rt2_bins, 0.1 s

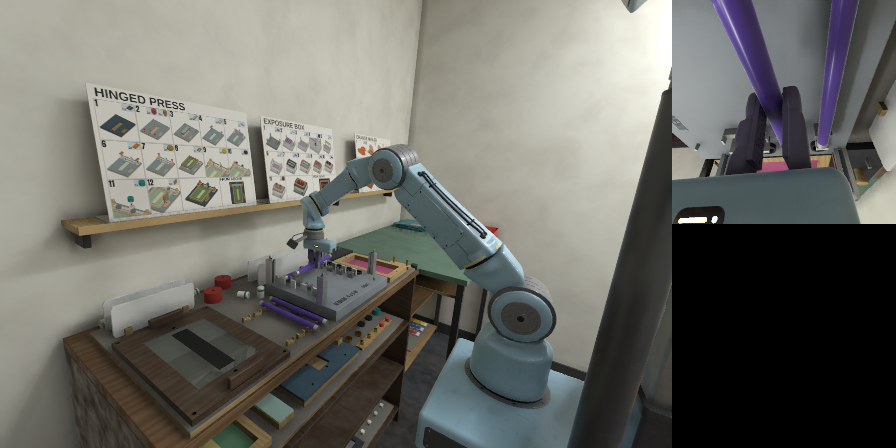R 653 -48 905, 0 0 -100, 99 11 0, 14. Base. Camera 63 704 1254, 54 -81 -21, -82 -57 6

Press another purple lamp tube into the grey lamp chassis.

0 130 124 127 128 128 122 255 128 128 128
